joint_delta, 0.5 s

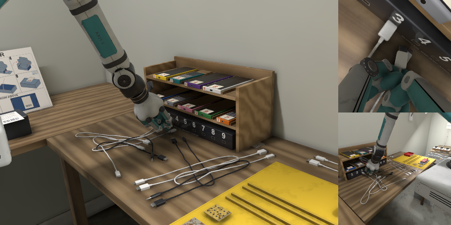R joints -17 41 112 41 -7 71, 649 159 21, 52 7 -85, -8 -99 -14, 2, tips 0 -4 140, -21 7 89, 6 10 146, 11 3 116, 9 -8 114. Torso joints 677. Base. Camera 159 -779 459, 45 82 -34, 86 -50 -7

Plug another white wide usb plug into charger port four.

R519500518166466916499t500505497i500499504m498495498r498491492l503508492 B500500500
